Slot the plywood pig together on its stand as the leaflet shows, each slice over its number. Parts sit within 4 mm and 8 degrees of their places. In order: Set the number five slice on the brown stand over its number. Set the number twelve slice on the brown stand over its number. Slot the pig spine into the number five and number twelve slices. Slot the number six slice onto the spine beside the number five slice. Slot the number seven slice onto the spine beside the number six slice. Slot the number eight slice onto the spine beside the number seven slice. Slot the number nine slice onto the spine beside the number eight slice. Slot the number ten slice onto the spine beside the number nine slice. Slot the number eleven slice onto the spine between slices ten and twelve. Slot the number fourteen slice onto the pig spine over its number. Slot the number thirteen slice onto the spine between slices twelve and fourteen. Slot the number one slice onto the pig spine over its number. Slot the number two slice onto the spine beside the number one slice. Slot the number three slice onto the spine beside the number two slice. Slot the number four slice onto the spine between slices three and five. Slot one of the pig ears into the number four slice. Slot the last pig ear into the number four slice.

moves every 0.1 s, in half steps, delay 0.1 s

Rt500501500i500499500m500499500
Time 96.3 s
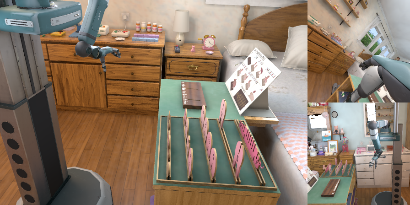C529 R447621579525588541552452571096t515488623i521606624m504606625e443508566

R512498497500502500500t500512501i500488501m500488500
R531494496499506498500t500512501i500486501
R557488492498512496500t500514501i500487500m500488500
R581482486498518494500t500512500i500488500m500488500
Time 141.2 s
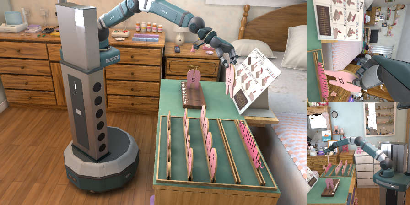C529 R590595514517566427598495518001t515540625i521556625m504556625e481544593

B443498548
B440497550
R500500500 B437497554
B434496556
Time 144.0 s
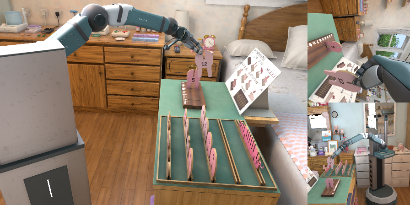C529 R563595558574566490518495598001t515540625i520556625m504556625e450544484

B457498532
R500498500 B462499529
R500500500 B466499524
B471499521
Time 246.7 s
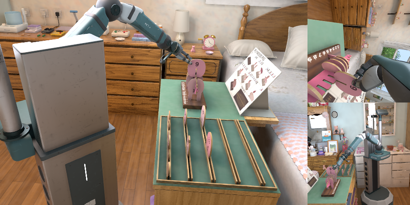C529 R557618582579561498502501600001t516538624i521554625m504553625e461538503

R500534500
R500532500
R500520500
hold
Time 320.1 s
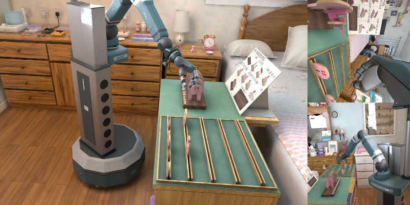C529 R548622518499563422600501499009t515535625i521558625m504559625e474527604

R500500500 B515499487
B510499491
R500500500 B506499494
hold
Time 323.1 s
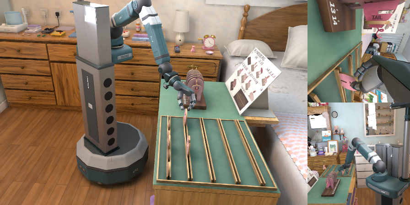C529 R548655518496563422600500494013t515533625i521561625m504561625e489545595

Rt500505500i500494500m500495500
Rt500505500i500494500m500495500
Rt500505500i500494500m500495500
Rt500502499i500498499m500499499
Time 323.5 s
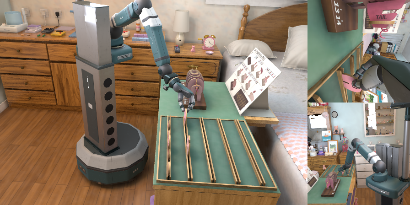C529 R548657518496563422600500494003t515537625i522555626m504556626e489547595

Rt501508497i499495497m500498498
Rt501514495i499492496m500497498
Rt502518494i499489496m500495498
hold
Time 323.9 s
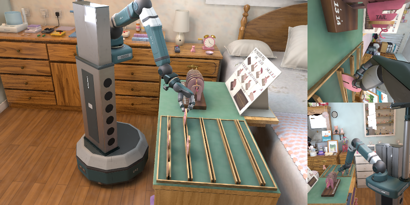C529 R548657518496563422600500494001t515538624i521555625m504555625e489547595

R500498500t502516494
R500490500
R500480503
R500466503
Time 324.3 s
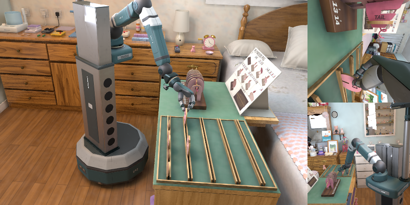C529 R548655518496563422600500494001t515539624i522555626m504555625e489547595

R500452500
R500430500
R501414498499500502500
R511404498500498500500
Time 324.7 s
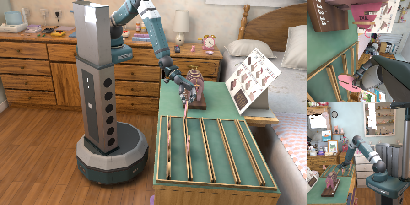C529 R548644518496563422600500495001t515539624i522555626m504556625e486540598

R524406498
R545418497500496500500
R565430497498492499500
R579446495498492499500
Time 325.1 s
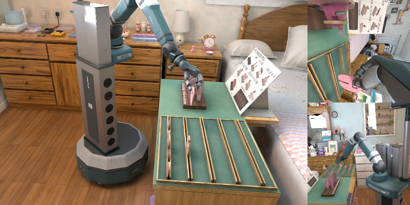C529 R555625518498563422600500498001t515539624i522555626m504556625e482531605

R588454493498492499500
R590458493498492496500
R589458495498492496500
R578466496498492499500
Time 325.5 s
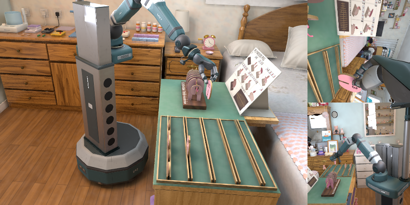C529 R573616516504562422600498504001t515539624i522555626m504556625e487534606

R561474499498494499500
R536484499
hold
R503498502
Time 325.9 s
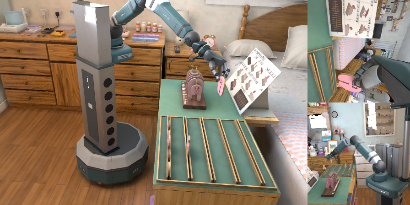C529 R584611515507562422600498507001t515539624i522555626m504556625e492539605

hold
hold
B498500502
B493500506
B487500511
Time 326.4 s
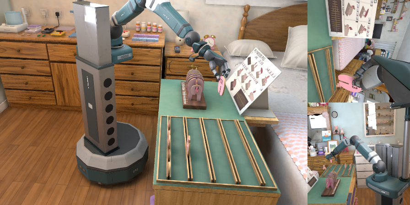C529 R584611515507561421600498507001t515539624i522555626m504556625e492539605

B482500515
B478500519
B473499523
R500500503t501515494i498488495m501494497 B467499528
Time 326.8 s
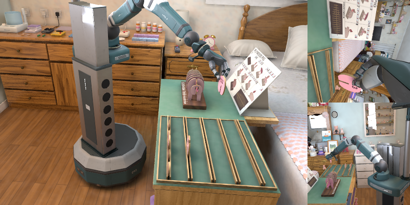C529 R584611517511561422599498512001t515539624i522555626m504556625e488539603

R499500502500500500500 B462499531
R500500500 B458499535
B454498540
B450498544
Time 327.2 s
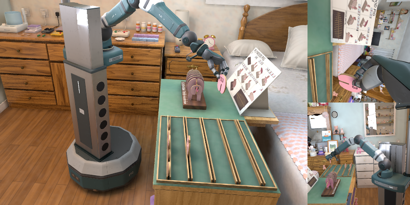C529 R585611521518561423598498521001t515539624i520554626m504555625e481539597

B446498547
R500500500 B442497550
B439497554
B436497556
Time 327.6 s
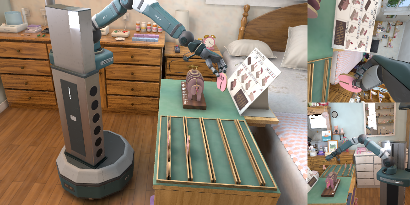C529 R585611526528561426594498534001t514539624i520554626m504555625e472539587

B433496558
R500500500 B430496562
B428496563
B426496564
